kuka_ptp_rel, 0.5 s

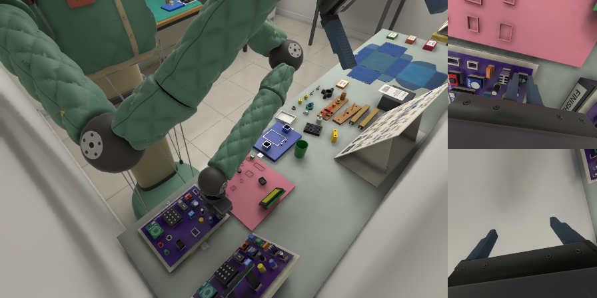R joints 67 -4 -49 93 -4 -116 -41, 861 150 1494, 78 -27 -57, -58 4 -81, 110. L joints 52 27 -93 96 53 -75 -9, 623 8 822, 0 0 -100, 100 9 0, 16. Torso joints 945. Camera 982 -190 1649, -53 37 -76, 63 78 -6

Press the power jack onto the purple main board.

R: PTP_REL {A1 0.05, A2 -0.06, A3 0.03, A4 -0.33, A5 0.05, A6 0.20, A7 -0.02}
L: PTP_REL {A1 0.28, A2 0.16, A3 0.34, A4 0.45, A5 0.18, A6 -0.36, A7 -0.06}
L: GRIP(0.5)
